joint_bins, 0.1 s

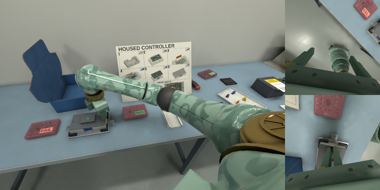R joints 69 21 -54 86 110 -139 -164, 547 -136 56, 0 -1 -100, -100 6 0, 8. L joints 126 52 -101 110 147 -115 96, 456 242 242, 0 0 -100, 0 -100 0, 110. Torso joints 274. Base. Head -39 41. Camera 158 -53 496, 58 -47 -66, -63 -78 0

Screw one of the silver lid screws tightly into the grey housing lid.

132 131 121 128 128 136 169 0 128 128 128 128 128 128 128 255 128 128 128 128 128 128
